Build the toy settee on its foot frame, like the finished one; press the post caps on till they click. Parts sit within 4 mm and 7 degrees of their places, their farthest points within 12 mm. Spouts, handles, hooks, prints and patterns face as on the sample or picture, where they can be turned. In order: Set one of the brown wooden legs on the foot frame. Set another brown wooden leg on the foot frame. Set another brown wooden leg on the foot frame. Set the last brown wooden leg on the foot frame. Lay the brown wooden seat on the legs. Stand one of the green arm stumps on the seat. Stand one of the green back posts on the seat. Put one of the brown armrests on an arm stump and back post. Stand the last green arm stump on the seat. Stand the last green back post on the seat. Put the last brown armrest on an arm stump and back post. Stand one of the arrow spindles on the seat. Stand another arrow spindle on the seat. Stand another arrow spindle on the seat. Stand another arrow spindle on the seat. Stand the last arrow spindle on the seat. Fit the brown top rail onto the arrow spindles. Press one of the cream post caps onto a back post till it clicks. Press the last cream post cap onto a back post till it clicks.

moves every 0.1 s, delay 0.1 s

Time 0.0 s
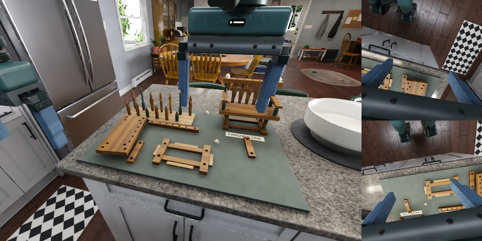C532 R515530306501600500401501517110e581488271 L433546302500600499401500517111e376507256 E510533

hold
R500497500 L500498500
R500491500e500491500 L500491500e500491500
R500483500e500482500 L500482500e500482500
R500476500e500477500 L500475500e500476500
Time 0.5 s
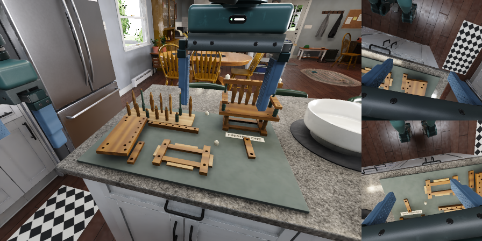C532 R515530306501600500401501517110e581489271 L433545302500600499401500516111e377508256 E510533

R500472500e499477499 L500473500e501475499
R500474500e499477499 L500475500e501476499
R500479500e500478500 L500479500e500478500
R500479500e500478500 L500479500e500479500
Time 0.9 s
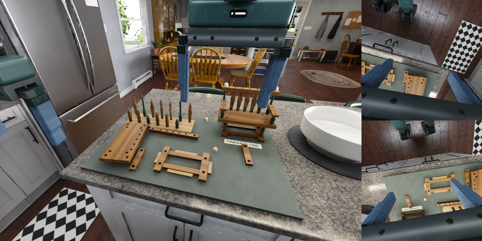C532 R515528306501600500401501517110e580488271 L433544302500600499401500517111e377507256 E510533

R500481500e501479501 L500481500e499480501
R500487500e502482501 L500487500e498484501
R500495500 L500495500
hold
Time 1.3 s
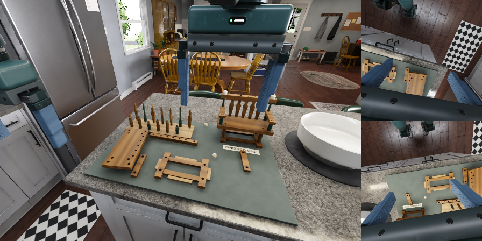C532 R515530306501600500401501517110e581488271 L433546302500600499401500517111e376508256 E510533

hold
hold
hold
R506500499
R514500497
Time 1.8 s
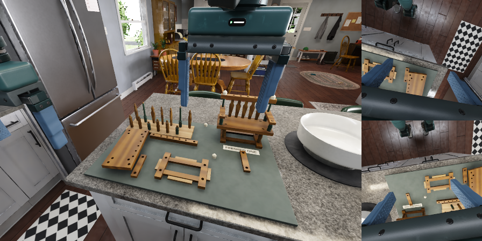C532 R515530306501600500401501517110e581488271 L433546302500600499401500517111e376507256 E510533

R528500494
R540500491
R548500489e539508479
R550500488e539510476
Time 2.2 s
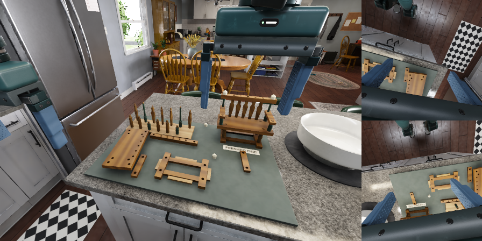C532 R523530304501600500401501517110e590490268 L433546302500600499401500517111e377507256 E510533

R551500488e539513475
R552500489e537516475
R552500489e534517475
R552501488e531519474
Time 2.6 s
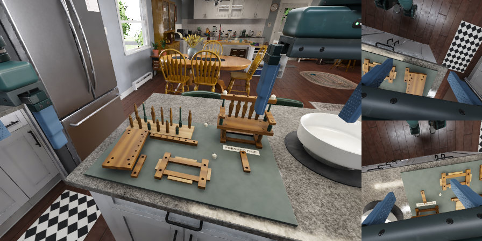C532 R546530299500600501401500517110e607495258 L433546302500600499401500517111e376507256 E510533

R551501488e528520474
R551500489e525520473
R551500489e521516470
R551500489e518516470
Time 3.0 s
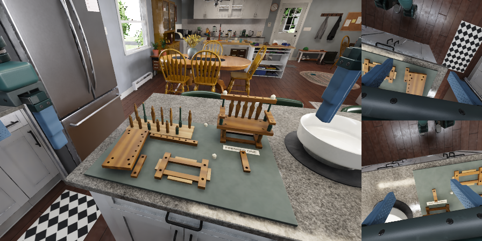C532 R565530295500600501401500517110e619504246 L433546302500600499401500517111e376507256 E510533

R549500489e516517474
R544500490e512513475
R532500493e506504479
R521500495e502500485
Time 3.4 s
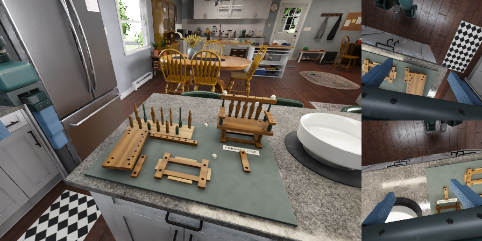C532 R588530291500600501401500517110e626510235 L433546302500600499401500517111e376507256 E510533

R509500498e500499493
R503500500
hold
hold
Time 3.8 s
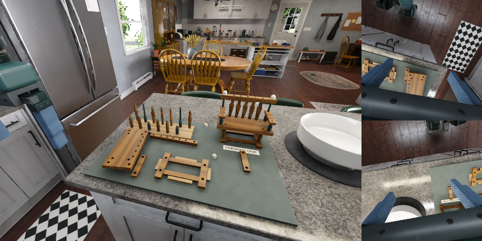C532 R594530289501600500401501517110e626510231 L433546302500600499401500516111e376507256 E510533

hold
L501500500500499499500
L503500501500498498500
L505500502500495495500
L507500504501492492500e497505497
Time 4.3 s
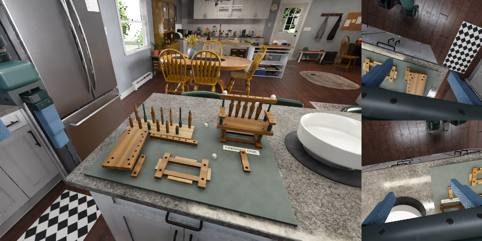C532 R594530289501600500401501517110e626510231 L434545303502600499401502514111e376507256 E510533

L510500505501490489500e496506495
L513499507501488486500e495508495
L516497508500485483500e494510496
L518494511499482480500e493513496
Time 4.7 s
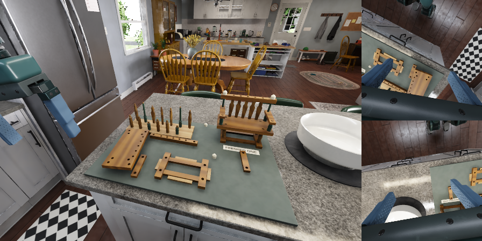C532 R594530289501600500401501517110e626510231 L438545305519598502402519499111e375510255 E510533

L520491513498479477500e493515496
L521488515496477474500e493517496
L522483518494476471500e493517496
L522477521492475468500e493519497
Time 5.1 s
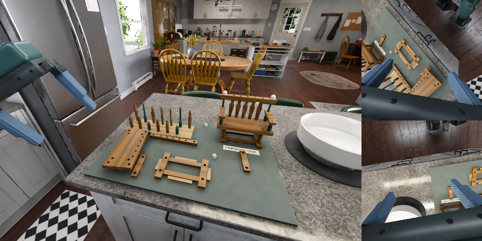C532 R594530289501600500401501517110e626510231 L446542310545589508415545473111e372515253 E510533

L520472524489473466500e493521499
L517467528486473463500e493523501
L512463531483473460500e494524502
L507459534479474457500
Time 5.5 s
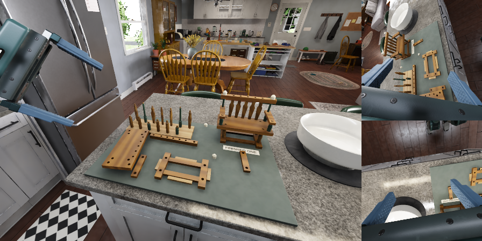C532 R594530289501600500401501517110e626510231 L455529321580556522469570435111e369524252 E510533

L501456537476476455500
L494456540473478453500e497526509
L486457544470480450500e499525512
L480461547468483449500e500522515
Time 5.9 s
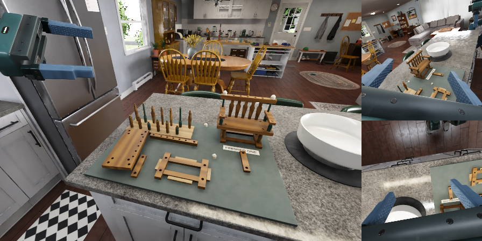C532 R594530289501600500401501517110e626510231 L454512337591510541535539415111e368534255 E510533

L474467551466486447500
L472475552465489446500e504521520
Re500499500 L470486554464491445500e506517522
L470495555463493445500
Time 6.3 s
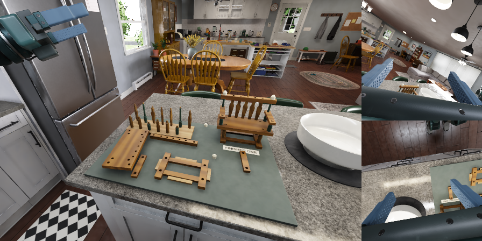C532 R594531289501600500401501517110e626511231 L443500358572471564551460424111e368544262 E510533

L472505555464494445500
L476516554465494445500e511509529
L481527551466494447500e513503530
L486531546468492449500e513499528
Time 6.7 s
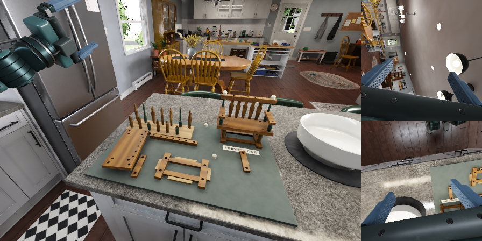C532 R594530289501600500401501517110e626510231 L432504380538466586501407463111e372548273 E510533

L490538540470490452500e515495529
L494542533471488454500e516492528
L497544526474485457500e516489527
Re500500501 L498543518476482460500e518485525
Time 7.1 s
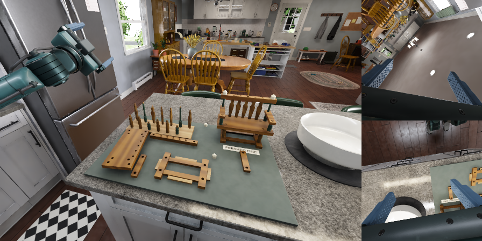C532 R594530289501600500401501517110e626510231 L429520396507491599441419496111e378546284 E510533

L497541509479479464500e518483522
L495538502481476468500e518478520
L492537495482473473500e519477519
L490535489481471476500e520474517
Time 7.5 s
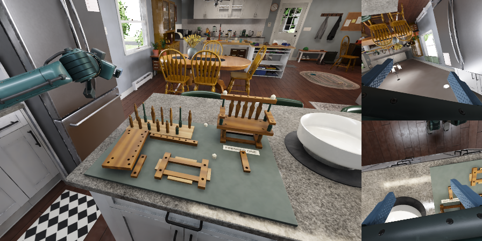C532 R594530289501600500401501517110e626510231 L427536399478522595411456490111e386539294 E510533

L492533485480474481500e519475514
L495528485479481486500e516478510
L501524487479490489500e513485508
L507521489480497490500e510490506
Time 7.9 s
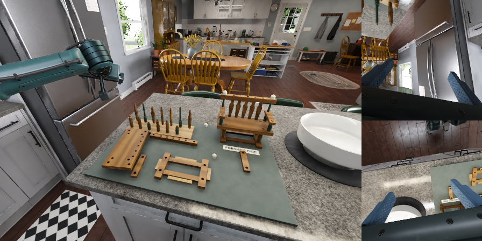C532 R594530289501600500401501517110e626510231 L424549393459554573409472469111e393530300 E510533

L511519491482502490500e508490504
L514515493484505490500e506493503
L516512494485506490500e506495503
L518509495487507490500e505497503
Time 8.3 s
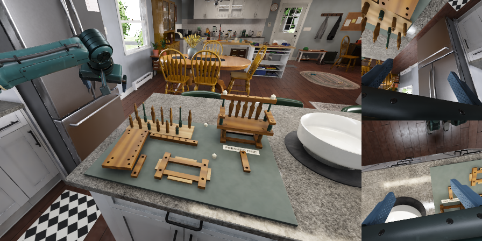C532 R594530289501600500401501517110e626510231 L429556389470576558405479478111e396526301 E510533

L517506496490508491500e504496502
L516504497492508491500e503498502
L515503497493507491500e503499502
L514501498494506492500e503499502
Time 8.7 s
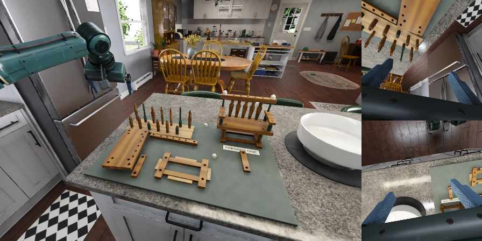C532 R594530289501600500401501517110e626510231 L435559388484586549401488489111e398524302 E510533

L512500498496506494500e502498501
L509499498497504495500
L507500498498503496500
L505500499498502497500
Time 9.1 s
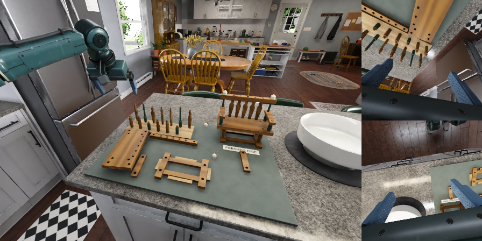C532 R594530289501600500401501517110e626510231 L440559387496590544400497497111e399524303 E510533

hold
hold
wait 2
B499502498
B499506494
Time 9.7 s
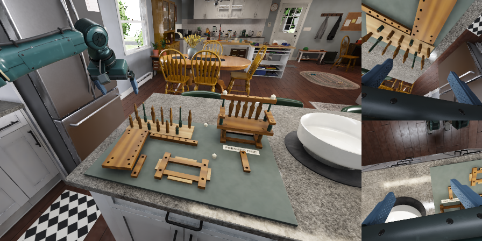C532 R594530289501600500401501517110e626510231 L441559387500591542400500499111e399524303 E510533

B498509490
B498513488
B497515485
B496518482
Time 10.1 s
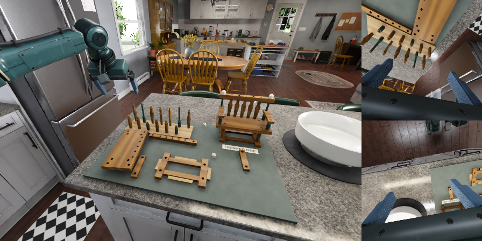C532 R594530289501600500401501517110e626510231 L441559387499591542400500499111e399524303 E510533

B496521478
B495524476
B495527473
B495529471
